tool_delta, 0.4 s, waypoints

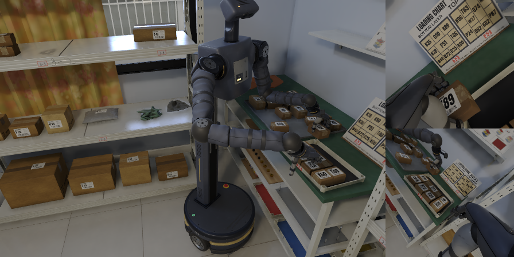R 419 694 815, 11 99 8, 82 -14 55, 96, tips 15 -12 123, 21 106 124, 4 106 125, -13 107 122, -28 104 102. L 720 817 1284, 0 100 0, -98 0 -21, 68, tips 16 -4 124, 21 -88 125, 4 -87 125, -13 -87 122, -27 -88 110. Base. Camera 940, -2 52 85, 100 4 0

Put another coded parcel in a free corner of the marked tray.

R500500500t500500500i500500500r500500500l500500500 L648501490499500497486t500484500i500509500m500504500r500502500l499498499
